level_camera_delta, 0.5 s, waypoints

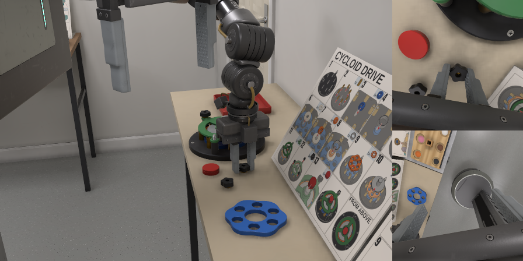R -40 133 505, 0 100 0, -74 0 -68, 110. L 85 495 965, 0 100 0, 95 0 31, 26. Base. Camera 511, -2 38 92, 100 5 0

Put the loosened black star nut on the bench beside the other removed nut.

R501500500 L500501500500500500516 B500500500
